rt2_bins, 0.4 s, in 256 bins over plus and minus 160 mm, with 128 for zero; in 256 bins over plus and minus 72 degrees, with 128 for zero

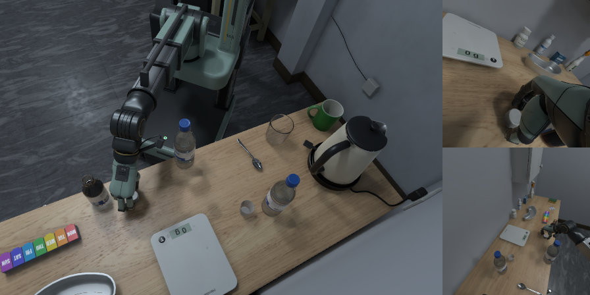R 744 114 19, 0 0 -100, 99 16 0, 43, tips 15 18 124, 24 75 125, 6 75 125, -10 41 65. Camera 983 364 840, -51 -6 -86, -31 94 12

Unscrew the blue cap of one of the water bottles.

0 109 139 191 129 121 97 141 128 128 128 128 128 128 128 128 128 128 128 129
